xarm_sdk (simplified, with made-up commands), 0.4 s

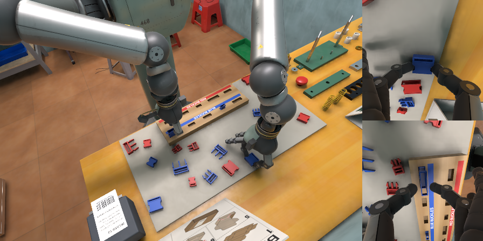R 457 -142 81, -8 1 -100, -100 -1 8, 20, tips 0 -18 144, 23 84 142, 0 20 146, -23 84 142. L 674 25 33, 2 -13 -99, 100 6 1, 29, tips 0 24 144, 23 -91 138, 0 -22 146, -23 -91 138. Base. Camera 841 -244 646, -56 20 -80, 48 87 -12
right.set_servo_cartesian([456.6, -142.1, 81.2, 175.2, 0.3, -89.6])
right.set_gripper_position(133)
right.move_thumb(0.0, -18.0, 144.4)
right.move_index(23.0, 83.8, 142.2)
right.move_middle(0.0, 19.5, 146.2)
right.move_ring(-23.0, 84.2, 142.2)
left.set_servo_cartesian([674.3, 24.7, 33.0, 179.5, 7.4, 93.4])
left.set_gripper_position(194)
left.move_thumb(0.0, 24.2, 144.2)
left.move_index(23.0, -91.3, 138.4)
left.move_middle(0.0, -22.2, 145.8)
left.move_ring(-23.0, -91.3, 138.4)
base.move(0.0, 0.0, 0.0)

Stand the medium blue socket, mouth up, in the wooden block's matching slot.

right.set_servo_cartesian([476.4, -121.4, 132.6, 178.4, 7.7, -71.6])
right.set_gripper_position(155)
right.move_thumb(0.0, -21.4, 144.4)
right.move_index(23.0, 101.1, 129.7)
right.move_ring(-23.0, 100.9, 130.7)
left.set_servo_cartesian([649.0, 29.2, 84.5, 180.3, 13.7, 92.7])
left.set_gripper_position(92)
left.move_thumb(0.0, 10.7, 139.7)
left.move_index(23.0, -84.4, 142.2)
left.move_middle(0.0, -1.3, 138.1)
left.move_ring(-23.0, -85.3, 141.8)
